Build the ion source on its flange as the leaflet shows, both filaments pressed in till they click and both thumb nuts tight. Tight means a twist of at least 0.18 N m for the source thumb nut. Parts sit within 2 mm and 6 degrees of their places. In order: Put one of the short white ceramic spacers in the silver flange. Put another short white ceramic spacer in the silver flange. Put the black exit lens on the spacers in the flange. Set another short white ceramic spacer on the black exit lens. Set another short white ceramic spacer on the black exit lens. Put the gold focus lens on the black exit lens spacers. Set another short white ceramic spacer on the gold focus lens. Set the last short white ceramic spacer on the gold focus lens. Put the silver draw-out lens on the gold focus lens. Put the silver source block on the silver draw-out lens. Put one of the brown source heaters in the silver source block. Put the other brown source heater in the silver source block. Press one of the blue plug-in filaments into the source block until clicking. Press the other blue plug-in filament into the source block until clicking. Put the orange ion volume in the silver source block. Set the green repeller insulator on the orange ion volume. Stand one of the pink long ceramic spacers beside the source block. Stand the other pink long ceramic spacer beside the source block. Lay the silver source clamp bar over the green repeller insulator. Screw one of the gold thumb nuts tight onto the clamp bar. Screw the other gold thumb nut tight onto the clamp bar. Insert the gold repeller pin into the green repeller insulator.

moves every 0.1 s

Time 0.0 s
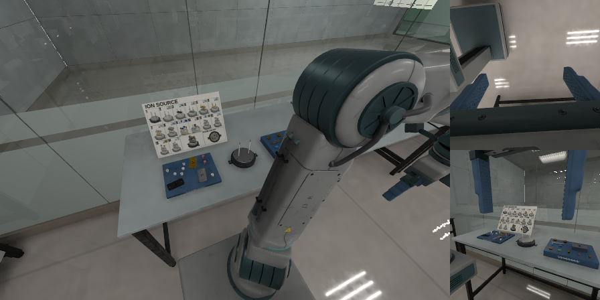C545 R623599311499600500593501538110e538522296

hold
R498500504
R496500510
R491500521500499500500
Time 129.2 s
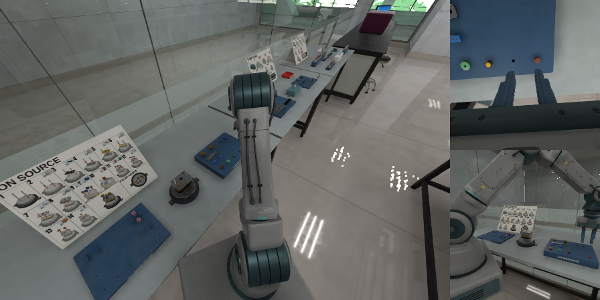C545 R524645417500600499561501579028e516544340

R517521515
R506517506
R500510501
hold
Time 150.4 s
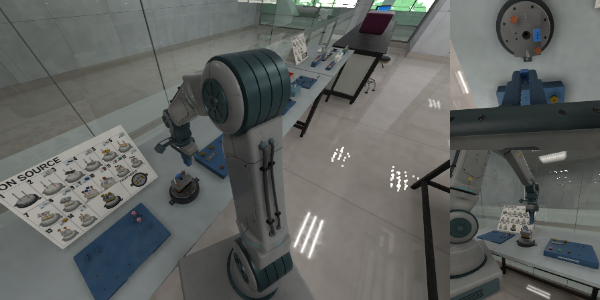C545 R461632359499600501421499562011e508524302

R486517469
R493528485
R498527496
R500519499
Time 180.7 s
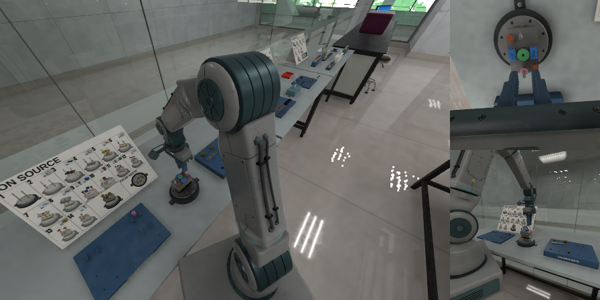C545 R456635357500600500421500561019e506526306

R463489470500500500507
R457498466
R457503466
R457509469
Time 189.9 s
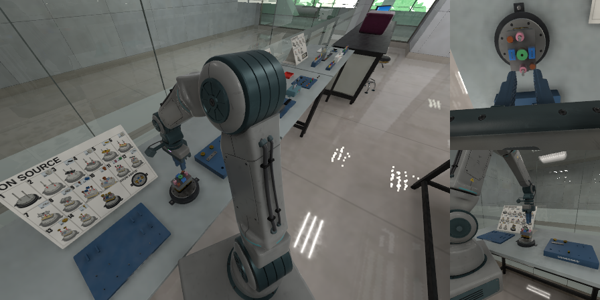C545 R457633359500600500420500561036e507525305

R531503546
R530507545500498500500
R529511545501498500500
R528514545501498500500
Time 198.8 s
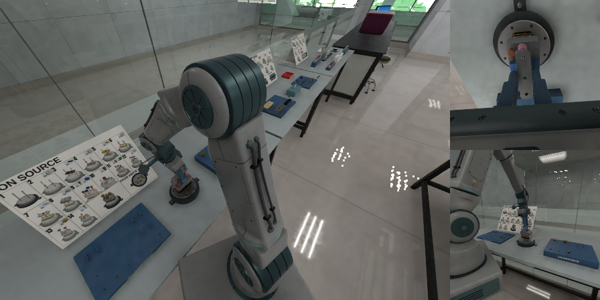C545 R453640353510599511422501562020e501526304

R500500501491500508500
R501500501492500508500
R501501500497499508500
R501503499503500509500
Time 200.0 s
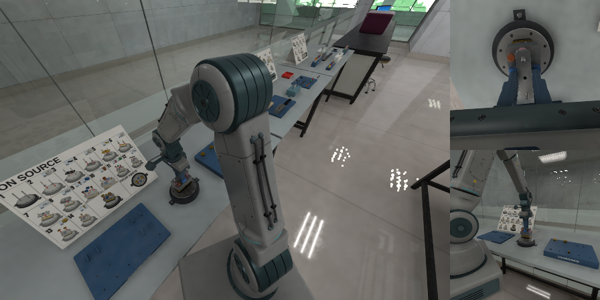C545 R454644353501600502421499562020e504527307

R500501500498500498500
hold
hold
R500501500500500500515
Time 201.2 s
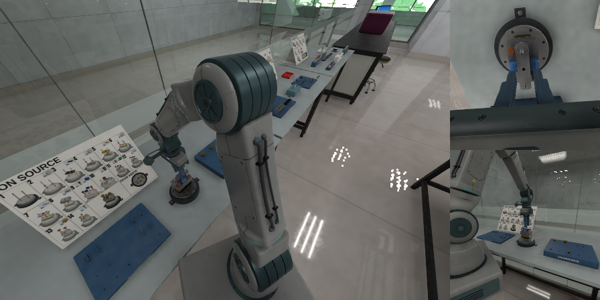C545 R454637355501600502421500562025e505526306

R511478530499500500500
R515491544499500500517
R517502551
R518508551
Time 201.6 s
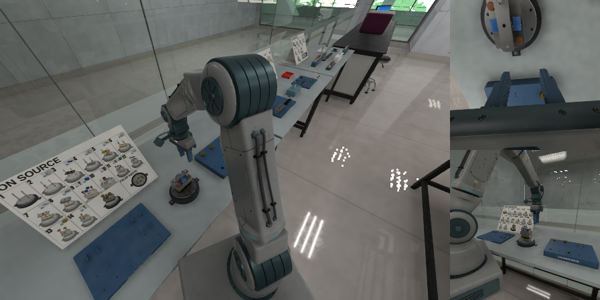C545 R460634373501600501421500562042e506528312

R518513549
R517517549500500501500
R516519549
R516520547
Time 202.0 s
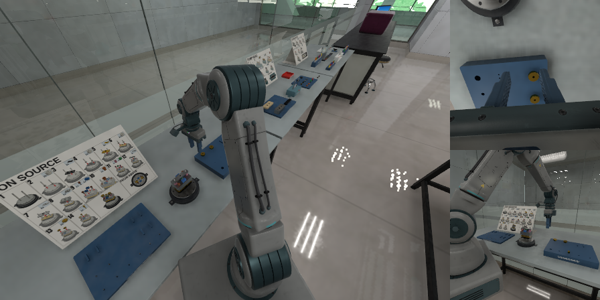C545 R466640391500600500421500562042e506536327

R513524538
R509528528500500500500
R504524515
R502517505
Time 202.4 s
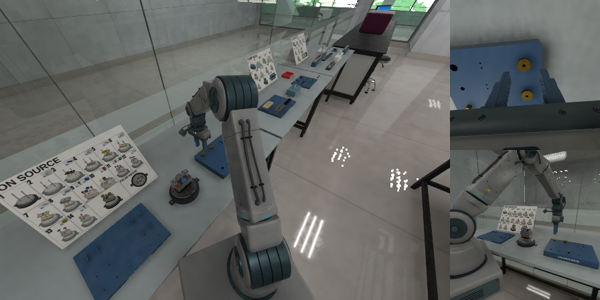C545 R470651403500600499421501562042e506545338

R500508500
hold
hold
hold
R501505500500500500496
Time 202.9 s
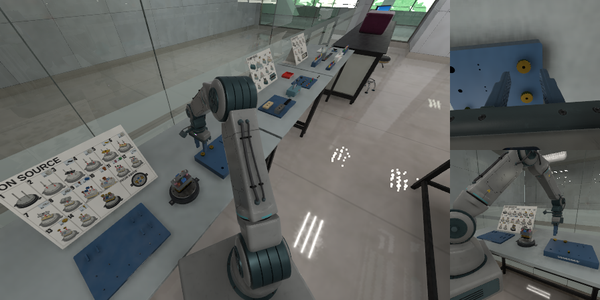C545 R470652403500600500421500562042e506546339

R502512500
R502521500
R501524499
R500521499
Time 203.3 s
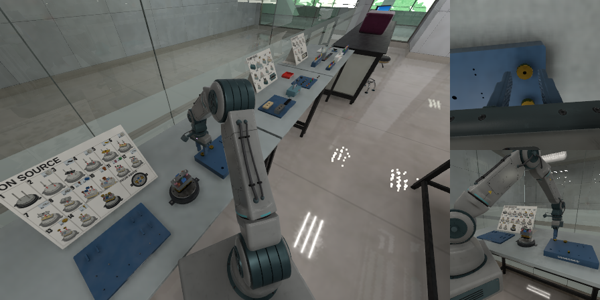C545 R470660403500600500421500562038e505549342

R500514500
R500506500
hold
R500500500
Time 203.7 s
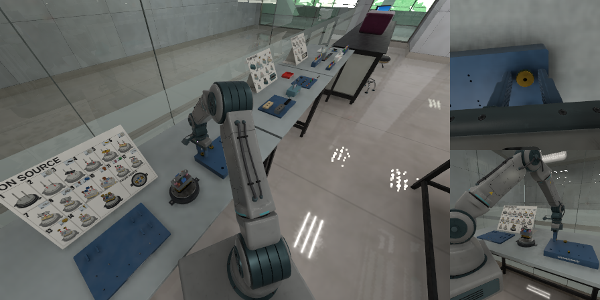C545 R470664403500600500421500562038e504550343

R500500500500499500480
hold
hold
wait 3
R500493500500500500490
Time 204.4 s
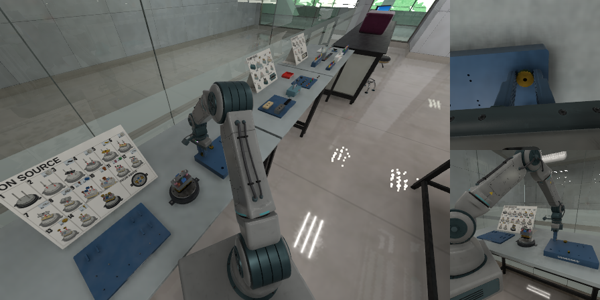C545 R470664403500600500421500561025e505550343

R500484499
R499471495
R496462488
R490462474
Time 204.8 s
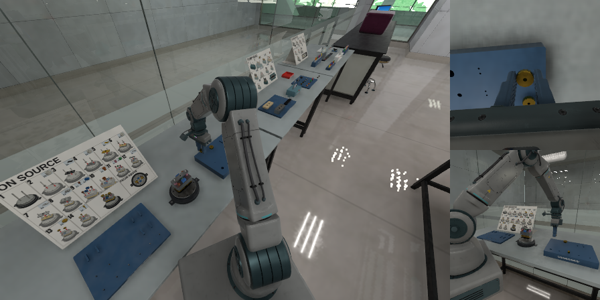C545 R470653401500600500421500561025e506545338

R485468461
R482472453
R482474451
R483476451
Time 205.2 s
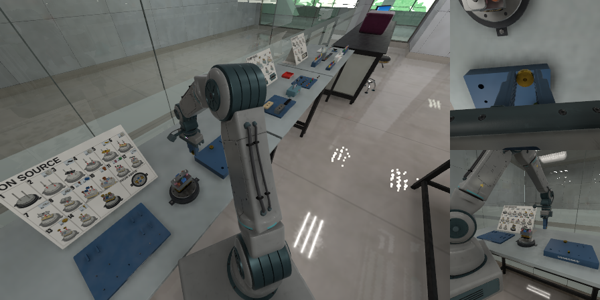C545 R463640383500600500421500561025e506534323

R485479450
R489486451
R494494455
R497503469
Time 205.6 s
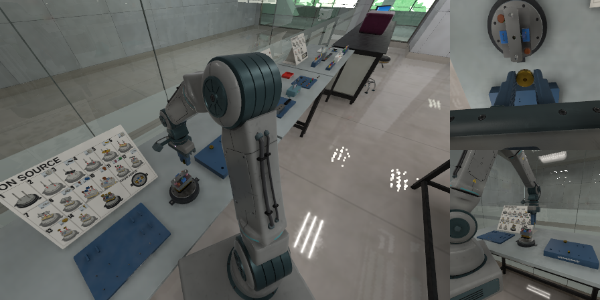C545 R459634363500600500421500561025e508526309

R499508484
R499508495
R500504499
hold
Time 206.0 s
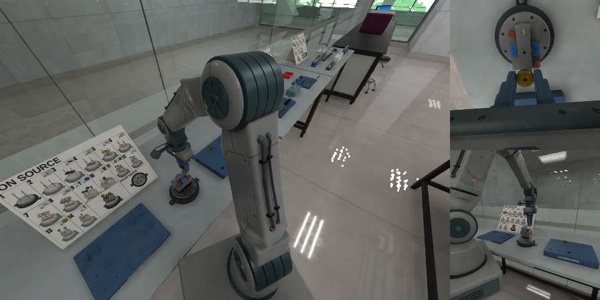C545 R458637358501600500421501561025e507526308

hold
R500503501
R499505501
R499506501
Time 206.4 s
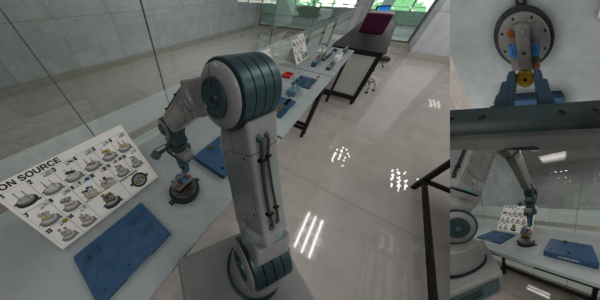C545 R458638359500600500421501561025e507526308

R499505500
R500503500
hold
hold
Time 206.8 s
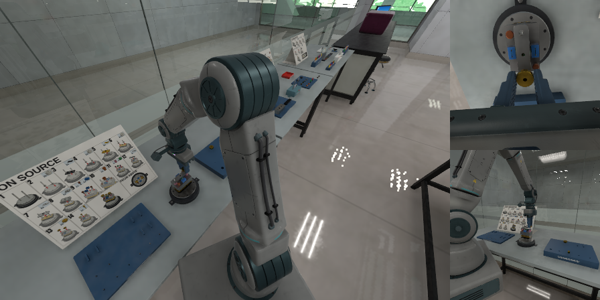C545 R458640359500600500421501561025e507527309

R500501500500489501500
R500501500500478500500
R500502500500472500500
R500502500500472500500e501500501
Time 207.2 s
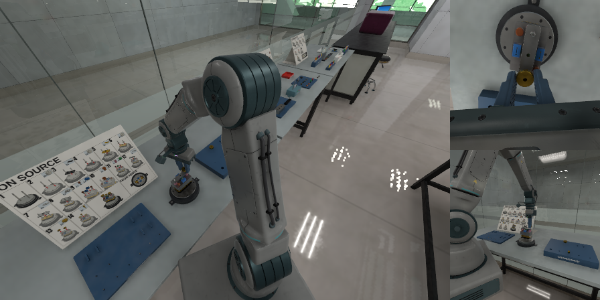C545 R458640359500600500406500534025e507527311

R500502499500472500500
R500502499501472500500
R500502500500472500500
R500502499500477500500
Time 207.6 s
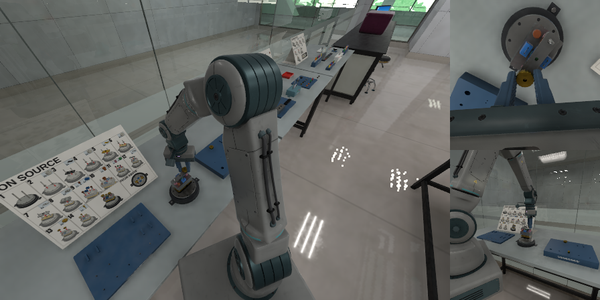C545 R458641359500600500400500494024e508527312

R500502500500505500500
R500502500500536500500
R500502500500553501500
R500502500500556501500
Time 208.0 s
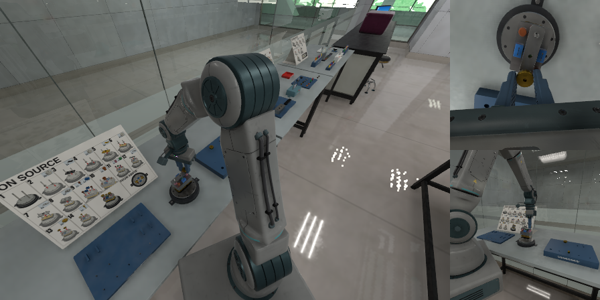C545 R458641359500600500409500542023e507527310

R500502500500557501500
R500502500500557501500
R500502499500557501500
R500502499500556501500
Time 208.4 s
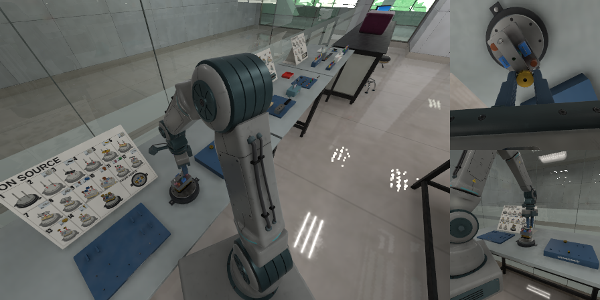C545 R458641359500600500468500595023e504527308

R501502499500556501500
R501502499500556501500
R501502499499557501500
R501502499499557501500
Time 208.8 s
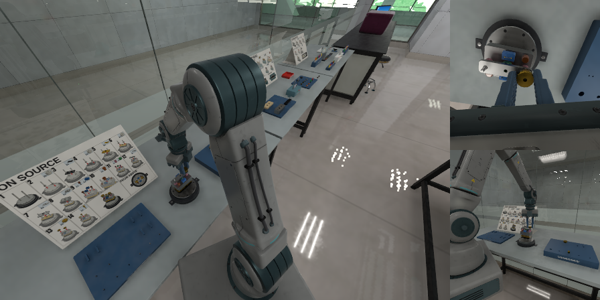C545 R458641359500600501545500589023e501527306

R501502498499557501500
R501502498499556501500
R501502498499556501500
R500502498499557501500
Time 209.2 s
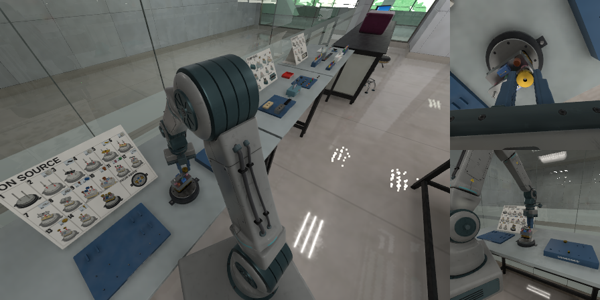C545 R458641359500600501596500529023e499527303

R500502498499557501500
R500501498499556501500
R500501498499556501500
R500501498499557501500
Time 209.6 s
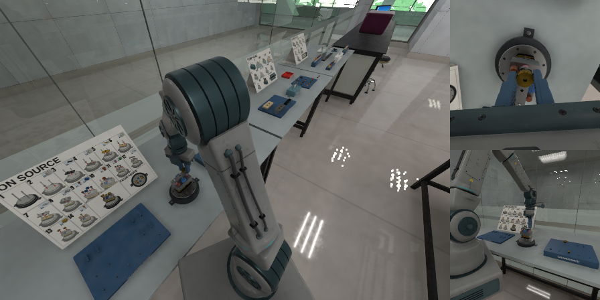C545 R458641359501600500587500451023e495527301

R500501498500557501500
R500501498500557501500e489501492
R499501498500556501500
R499501498500556501500
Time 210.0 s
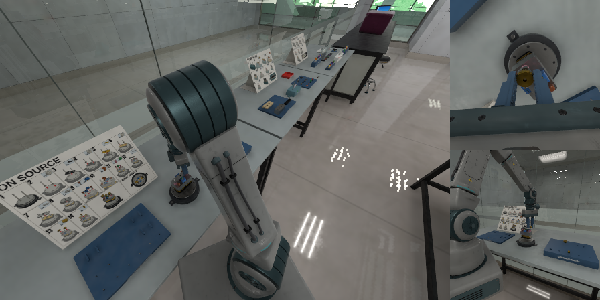C545 R458641359501600500526500403023e491528298

R499501498500557501500
R499501499500553501500
R499501499500534501500
R499501499501514501500
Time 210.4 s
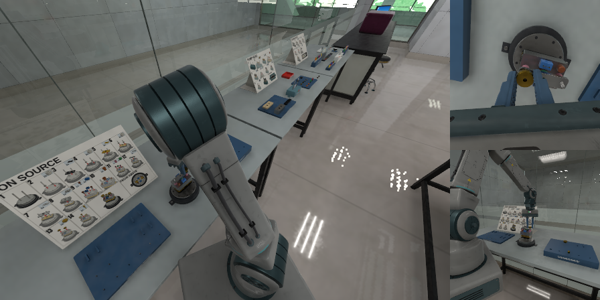C545 R458641359500600500467500406023e488529296

hold
hold
R500500500500500500500
hold
hold
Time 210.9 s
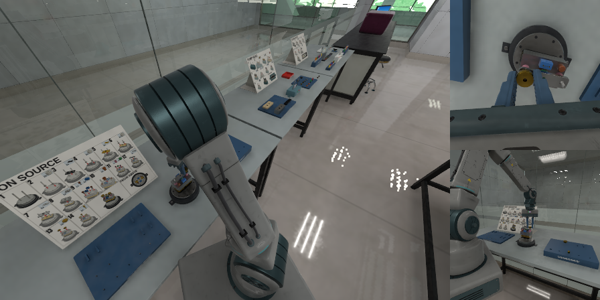C545 R458641359500600500467500406023e488528296

hold
R500500500500500500514
R500500500500500500513
R500500500
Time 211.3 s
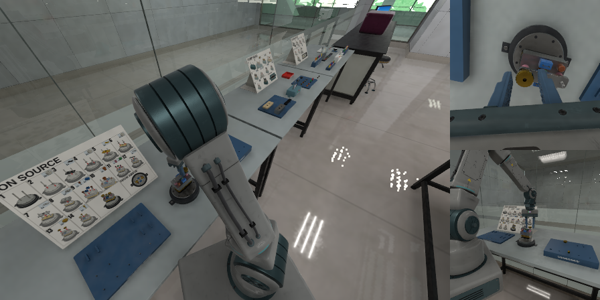C545 R458641359500600500467500406036e488528296

hold
R500500500500499500500
R500500500500483500500
R500499499500463500500
R500498499500450500500
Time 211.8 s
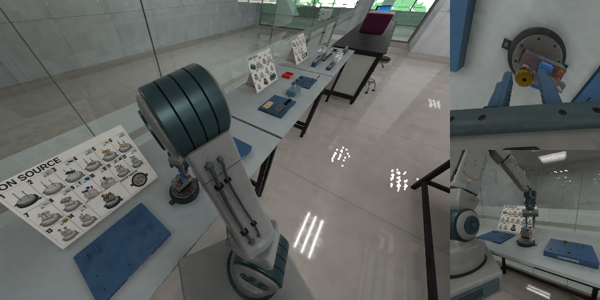C545 R458641359500600500492500400036e490528297

R500498500500447500500
R500498501500446499500
R500499500500446499500
R500499500500446500500
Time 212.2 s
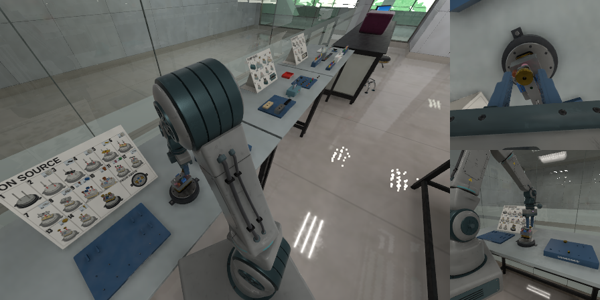C545 R458640359500600500565500424036e494527299

R500500500500447500500
R500500500500447499500
R500500500500446499500
R500500500500446500500
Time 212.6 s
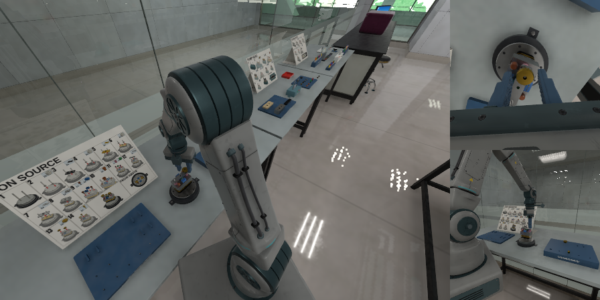C545 R458640359500600500600500492036e497527302

R501500500500446500500
R500500500500446499500
R500500500500447499500
R500500500500447500500
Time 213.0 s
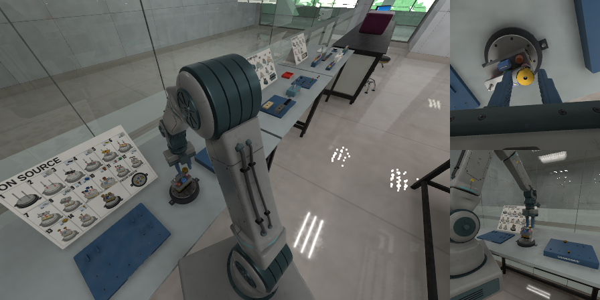C545 R458640359500600500576500564036e500527304

R501500500500446500500
R500500500500446499500
R500500500500446499500
R500500500500447500500
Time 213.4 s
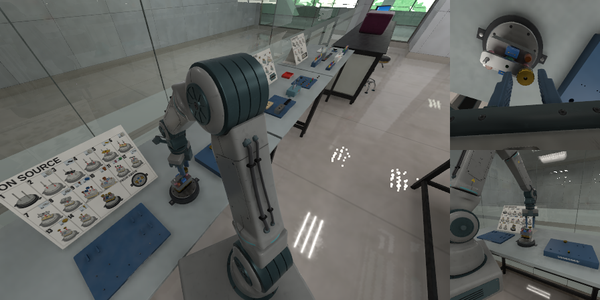C545 R458640359500600500518500598036e503527306

R500499500500447500500
R500500500500446500500
R500500500501446499500
R500500500501446500500
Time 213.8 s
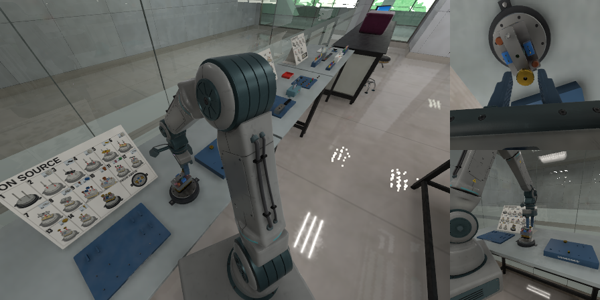C545 R458640359500600500435500576036e505527309

R500500500500446500500e504500503
R500501500500447499500
R500502500500447499500
R501502500500446500500
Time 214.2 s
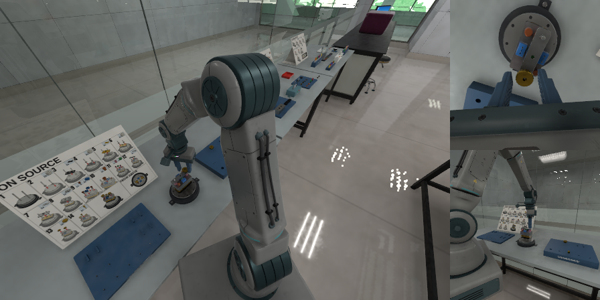C545 R458641359500600500402500518036e507527311

R501501500500448500500
R500500500500464500500
R499500500500485500500
hold
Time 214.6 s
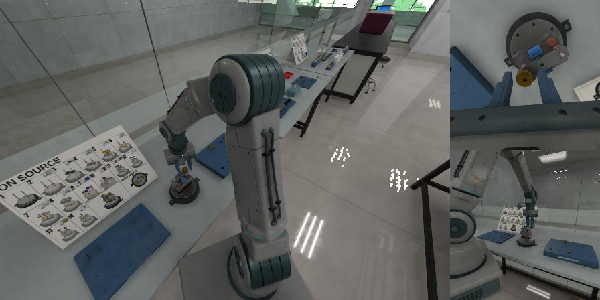C545 R458641359500600500409500458036e510528313

R500500500500500500479
hold
hold
hold
R500500500500502500500
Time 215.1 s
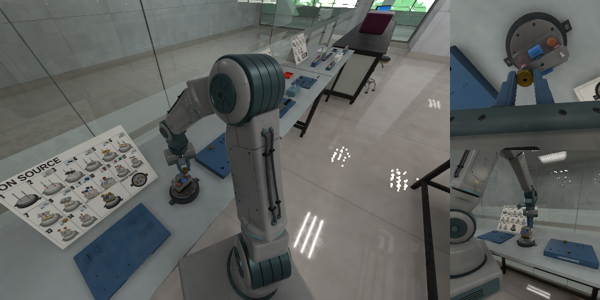C545 R458641359500600500409500458023e510528313

R500500500500519500500
R500500500500541501500
R500500500500554501500
R500500500500557501500
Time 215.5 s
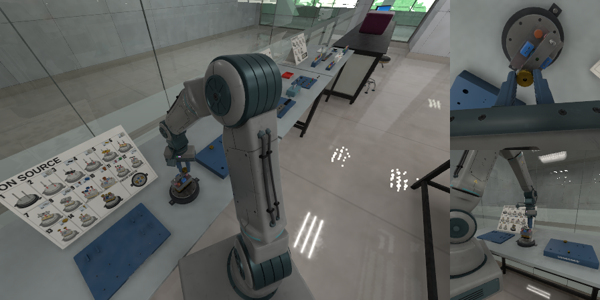C545 R458641359500600500400500506023e508527311

R500500500500557501500
R500500500500557501500
R500500500500557501500
R500500499500557501500
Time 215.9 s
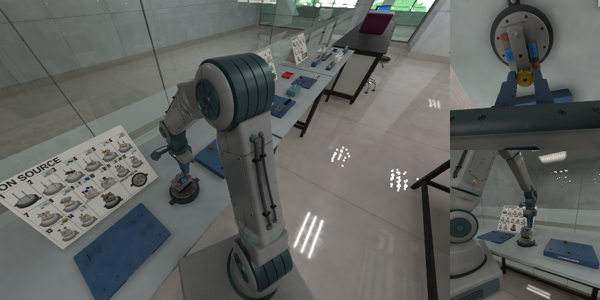C545 R458641359500600500437500578023e504527309

R501500499500557501500
R501500499500558501500
R501500499500558501500
R501500499500557500500
